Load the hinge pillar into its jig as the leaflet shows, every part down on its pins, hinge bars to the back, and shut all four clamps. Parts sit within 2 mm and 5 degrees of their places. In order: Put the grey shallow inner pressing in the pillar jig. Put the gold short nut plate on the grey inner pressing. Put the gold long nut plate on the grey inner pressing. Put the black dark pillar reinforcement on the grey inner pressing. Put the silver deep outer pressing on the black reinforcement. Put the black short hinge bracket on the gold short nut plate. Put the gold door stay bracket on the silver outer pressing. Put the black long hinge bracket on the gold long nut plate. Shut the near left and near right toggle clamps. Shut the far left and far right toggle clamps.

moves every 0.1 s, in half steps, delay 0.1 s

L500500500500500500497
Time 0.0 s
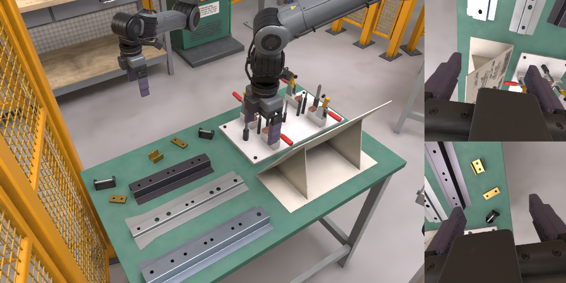C544 R434674497500600500448500585094e471647574 L529664428500600500448500585094e593559426

R495508509500504500500 L495502505
R488522522500510500497 L488504512498500502490
R477544542500518500500 L476506526495502507500
R468564560500526500487 L460510541493504509482
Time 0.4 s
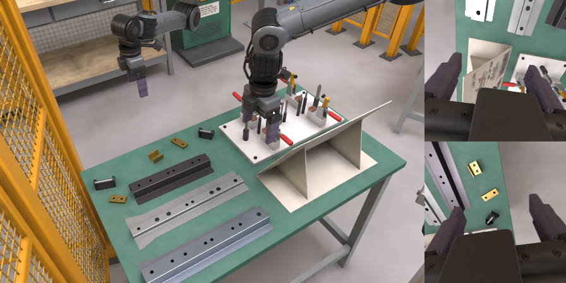C544 R432677500500600500452500588094e471648576 L527664430499600499448500585086e593561426

R463574571500530500500 L450514553494504511500
R460578576500532500488 L445516560492504514491e489626504
R460580576500534500500 L443516560490504514500e470610503
R458580576500534500491 L439514561490504514491e453594500
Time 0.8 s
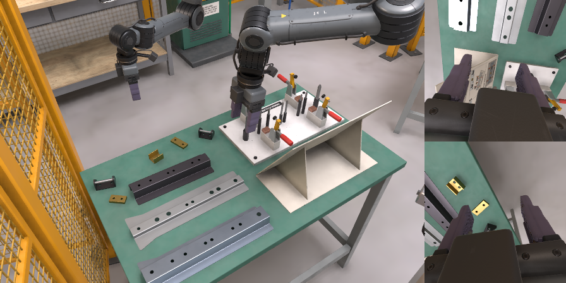C544 R424694516501600500474500597071e474652588 L516667442489599494450500587066e592582426

R458578576500534502500 L439514561490504514500e440568494
R460578576500534502496 L441516561490504514491e427544488
R460580576500532500500 L443514560490504514500e416530486
R460580576500532500500 L444514562490504514493e402522486
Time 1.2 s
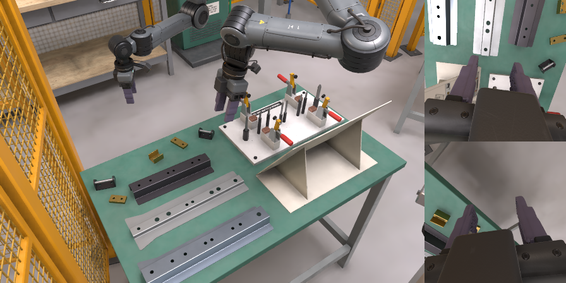C544 R414711533500600500500500600058e478654595 L502671456478597487453502588048e579598425

R460576576500532502500 L445514560492504512500e392510486
R460574574500532502500 L451514555492504512497e387500491
R468564560500528500500 L460510541493502509500e402494496
R477546542500520500500 L474506527497502505500e429490502
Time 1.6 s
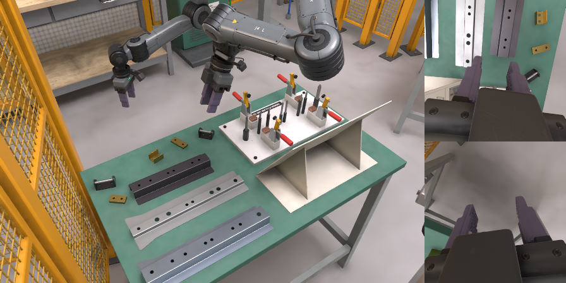C544 R406729550501600500525500597058e481655596 L491674468468593481455503589038e556601422

R488524522500510502500 L488504514498502502500e460490503
R495508507
L502502502500500500500
R500500500 L500500500
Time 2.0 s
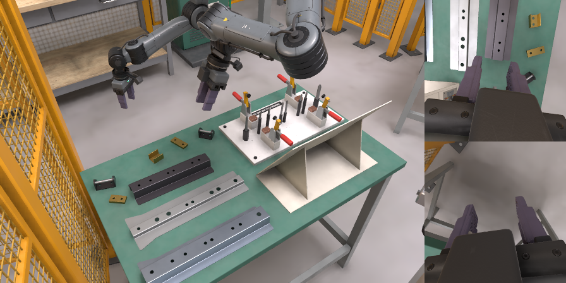C544 R403733554500600500531500595058e480655595 L488674471467592480456504590038e546599422

hold
hold
B500500501
B500502506
B500504515
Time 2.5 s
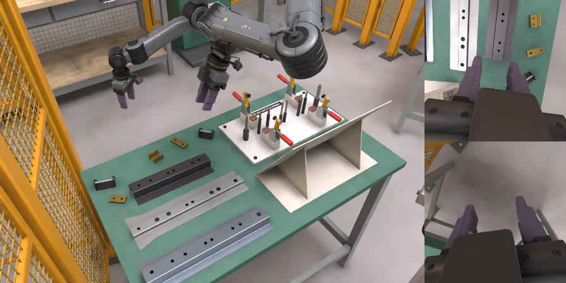C544 R403733554500600500531500595058e480655595 L488674471467592480456504590038e546599422

B500507526
B500510536
B501513544
B501515552
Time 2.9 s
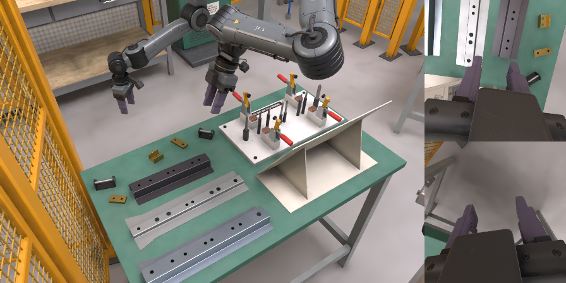C544 R405733542500600500524500597058e479655588 L496674466468592477449504586038e557600421

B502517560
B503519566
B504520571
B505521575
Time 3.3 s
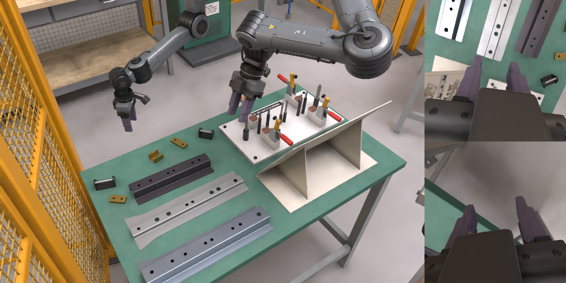C544 R414733513500600500506500600058e478655572 L517674454473592472434504575038e585600421

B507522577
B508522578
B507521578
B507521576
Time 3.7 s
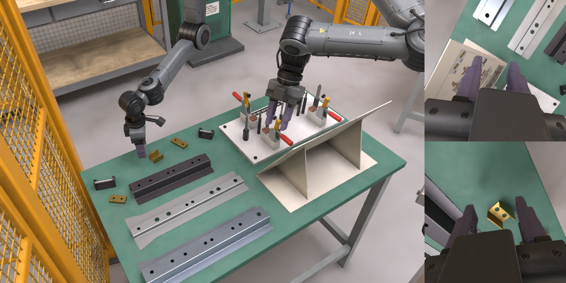C544 R432733477500600500482500598058e480655549 L546674444480592466419504558038e620599428

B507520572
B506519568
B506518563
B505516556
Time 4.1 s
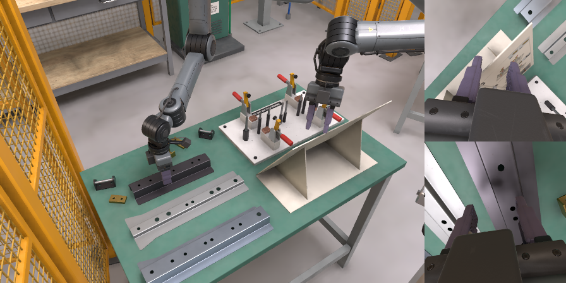C544 R453733450500600500463500593058e487655528 L571674440487592463409504540038e650599442

L500500500 B505513548
B504511539
B503508530
B502505521
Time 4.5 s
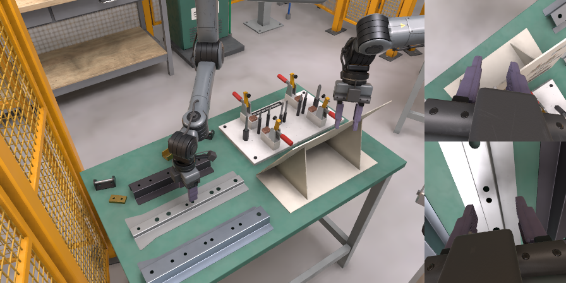C544 R476733430500600500447500585058e494655515 L594674442494592461403504524038e669599454

B501503510
hold
hold
hold
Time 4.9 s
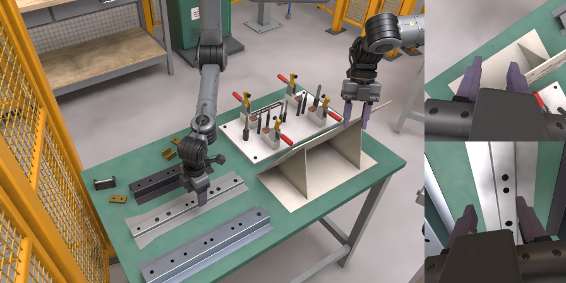C544 R481733426500600500444500583058e496655512 L599674443496592461402504520038e673599458

hold
R498500500
R484494503500504500500
R468490505500506500500
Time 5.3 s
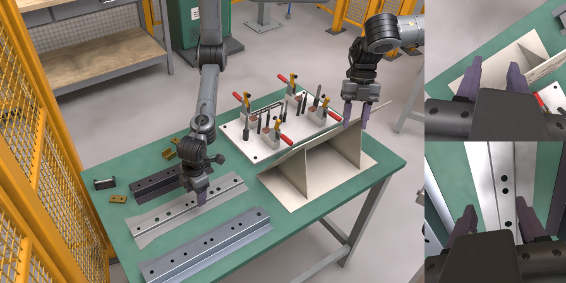C544 R481733427500600500444500583058e496655512 L599674443496592461402504520038e673599458

R466500504500506500500
R474512502500504500500
R488510502500502500500
hold
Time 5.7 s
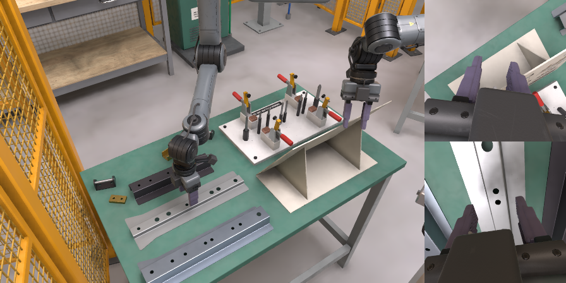C544 R474734427500600500448500585058e495655512 L599674443496592461402504520038e673599458

R498500500
hold
hold
hold
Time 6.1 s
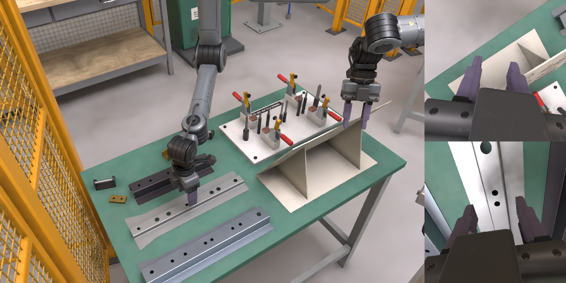C544 R474734427500600500448500585058e495655512 L599674443496592461402504520038e673599458

R500514500
R500528500
R502542502
R500550502500502500500
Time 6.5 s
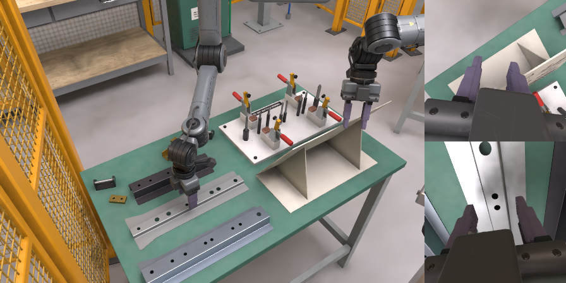C544 R474738427500600500448500585058e495654510 L599674443496592461402504520038e673599458

R500540500
R502524498500500500464
R500512500
R500504500
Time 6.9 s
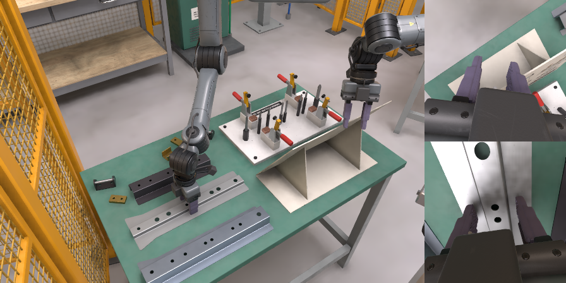C544 R474746428500600500448500586058e496654507 L599674443496592461402504520038e673599458

R500502500
hold
hold
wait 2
R500476500
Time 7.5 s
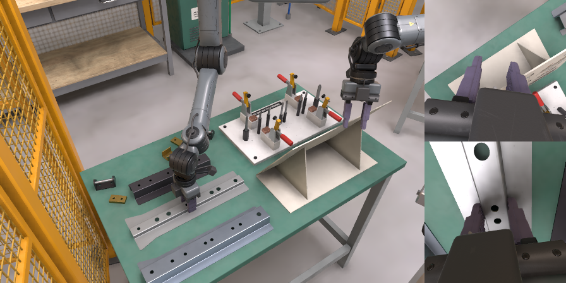C544 R474746428500600500448500586036e496653506 L599674443496592461402504520038e673599458

R500446500
R499406496
R502376500
R515370514
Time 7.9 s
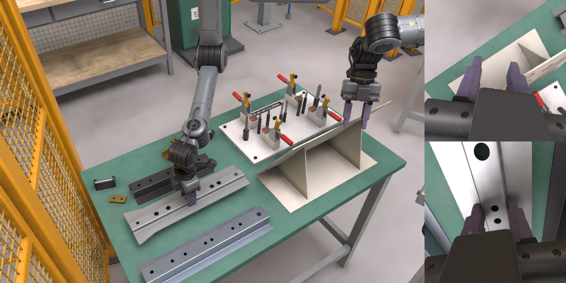C544 R474736428500600501448500585037e495655511 L599674443496592461402504520038e673599458

R527380530
R547398551
R562418567
R575446583
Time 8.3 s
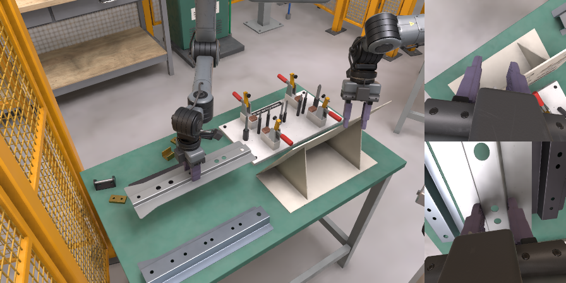C544 R479713433500600500448500586037e489656524 L599674443496592461402504520038e673599458

R582466589
R585480593
R585486595
R585488595
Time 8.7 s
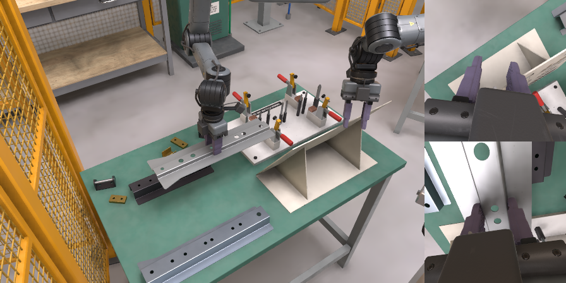C544 R498703454499600500449500586036e481654541 L599674443496592461402504520038e673599458

R585490593
R587490593500498498500
R587488595
R587488595
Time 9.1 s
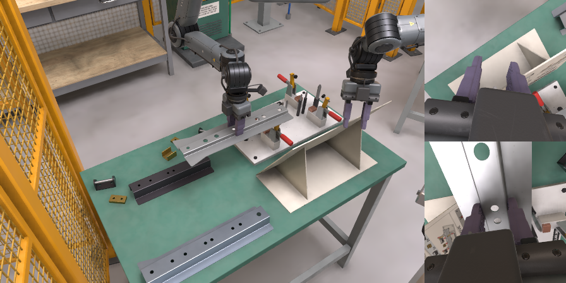C544 R517702475499600500449500586036e468650549 L599674443496592461402504520038e673599458

R587488595
R587488595
R587488597
R585488597
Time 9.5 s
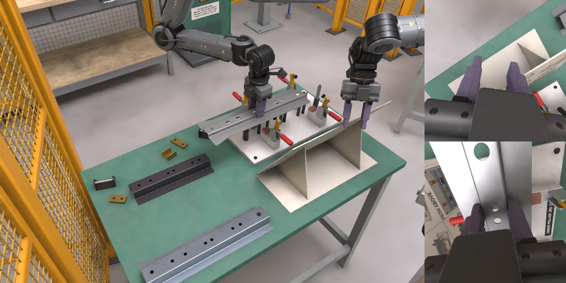C544 R536700496499600499449500586036e458647539 L599674443496592461402504520038e673599458

R585490595
R585496595
R585506593
R570536575
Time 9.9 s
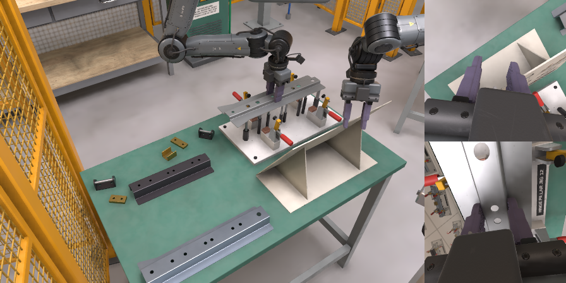C544 R554700516499600499449500586036e465651524 L599674443496592461402504520038e673600458

R548564553
R523556529502498500500
R508530511
R502510500
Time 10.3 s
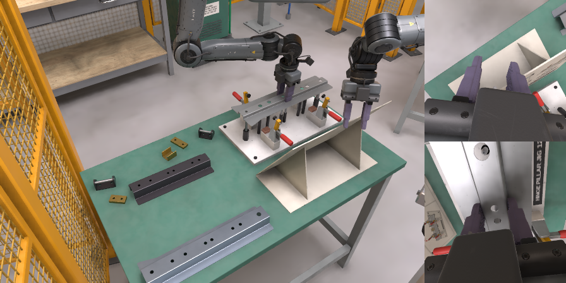C544 R565711529499600500448500585036e475654524 L599674443496592461402504520038e673599458

hold
hold
R502494502
hold
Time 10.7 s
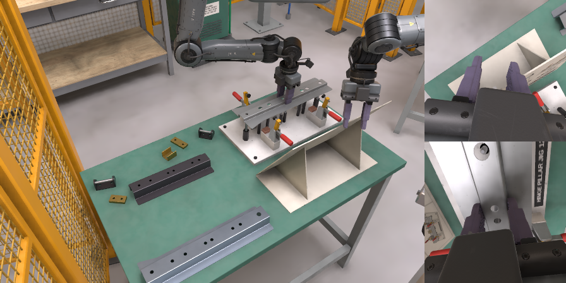C544 R565713529500600500447500585036e475654525 L599674443496592461402504520038e673599458

R502498500
R502500500
R502504500
R502510500500502498500
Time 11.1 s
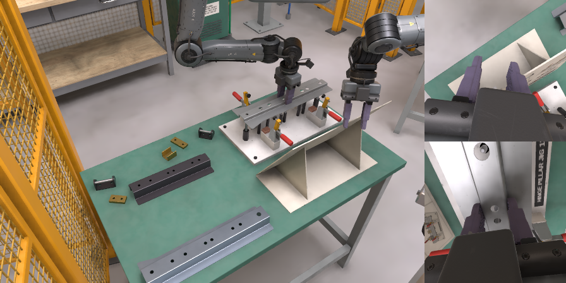C544 R565714529500600500447500585036e476654525 L599674443496592461402504520038e673599458

R502516500
R500518500
R500524500
R500528500500500500500
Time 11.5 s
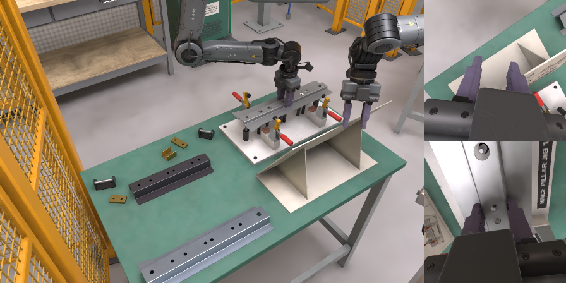C544 R566718529500600500448500585036e476654526 L599674443496592461402504520038e673599458

R500530500
R502528500
R500522500
R500516500
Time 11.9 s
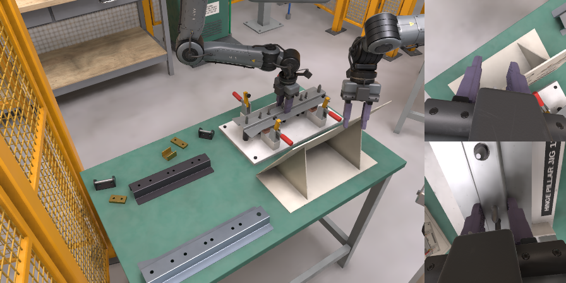C544 R566726528500600500448500585036e477655529 L599674443496592461402504520038e673599458

R502510500
R502504500
hold
hold
R502496500
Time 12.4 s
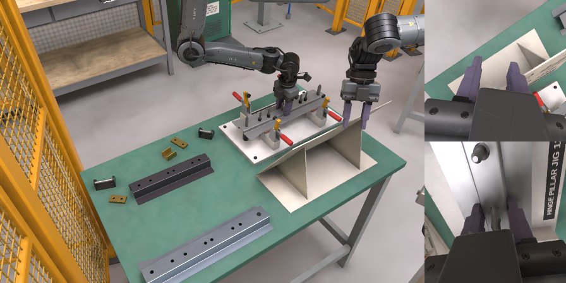C544 R566729529500600500448500585036e478655529 L599674443496592461402504520038e673599458

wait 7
R500500500500500500514
hold
hold
hold
hold
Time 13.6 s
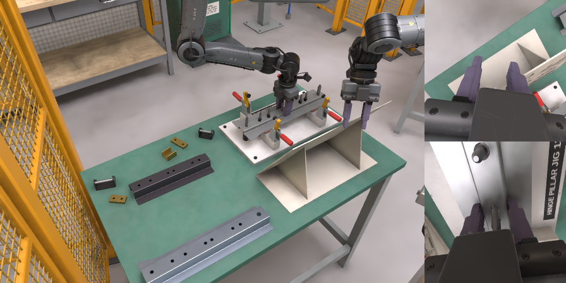C544 R566729528500600500448500585038e478655529 L599674443496592461402504520038e673599458

hold
R500498500
R500484500
R500464500
R498436500
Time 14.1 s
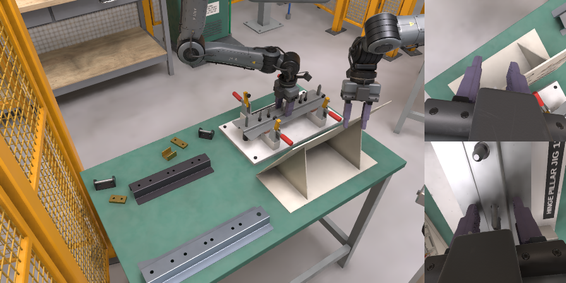C544 R566727529500600500448500585050e477655529 L599674443496592461402504520038e673599458

R500418500
R500430500
R500454500
R498478502
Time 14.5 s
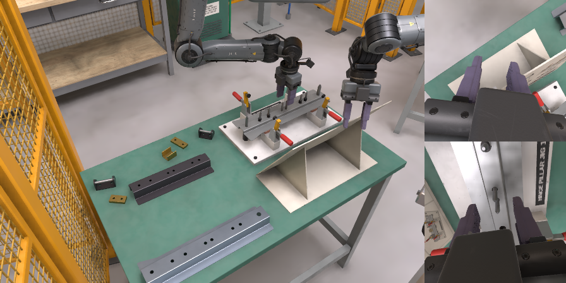C544 R566712528501600500448500585050e476654524 L599674443496592461402504520038e673599458

hold
hold
R497502496
R479504485500504500500
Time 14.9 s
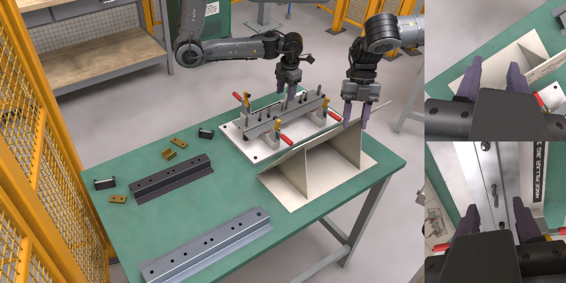C544 R566709529500600500448500585050e476654523 L599674443496592461402504520038e673599458

R453506472500506500500
R423510454500508500500
R405514441500512500500
R396516437500514500500
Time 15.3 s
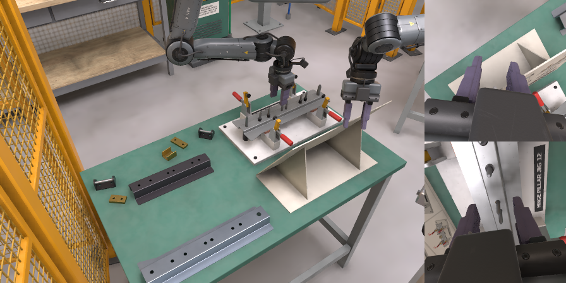C544 R556711522500600500452500587050e466652526 L599674443496592461402504520038e673599458

R396516437500514500500
R400514438500512500500
R406514439498512500500
R408514439498512500500
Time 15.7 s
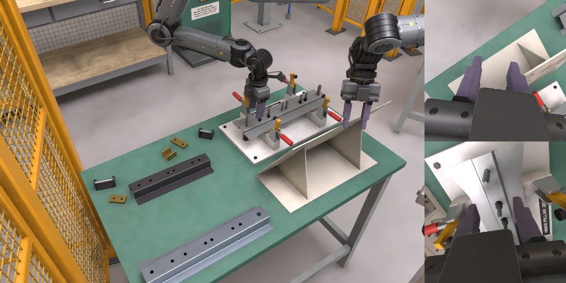C544 R533714508501600501461499592050e453644547 L599674443496592461402504520038e673599458

R408514439498512500500e590490612
R404516439498512500500
R400516438498512502500
R394516435498512502500
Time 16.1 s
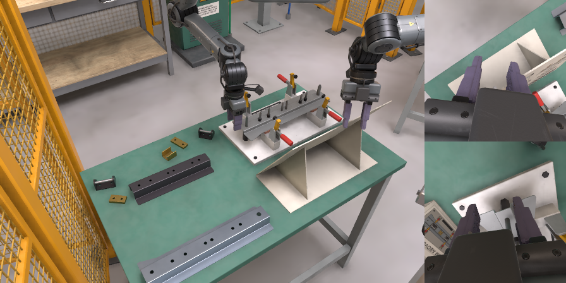C544 R512717495501600500469500595050e473640573 L599674443496592461402504520038e673599458

R391516433500514502500
R394516435500514502500
R393516433498514500500
R395516433500514500500
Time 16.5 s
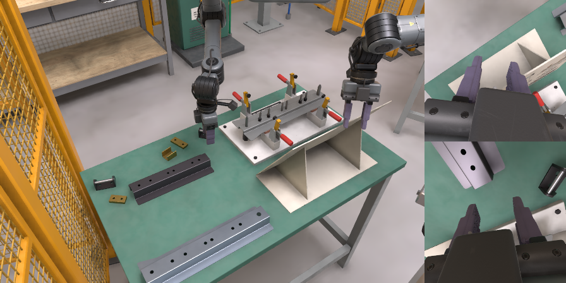C544 R488720481500600500478500598050e499645568 L599674443496592461402504520038e673599458

R397516432500514500500
R393514429500514500500
R395516431500514500500
R395516431500514502500
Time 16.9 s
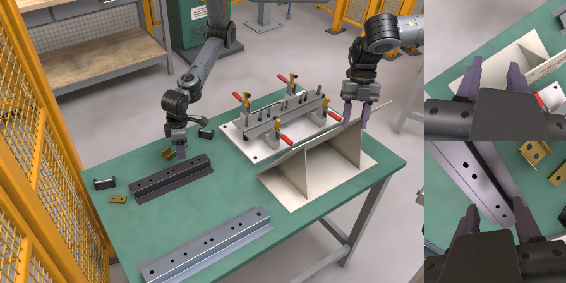C544 R467723469501600500488500599050e504653546 L599674443496592461402504520038e673599458

R393514433500514502500
R393514433498514500500
R393514433498512500500
R393514433500512502500
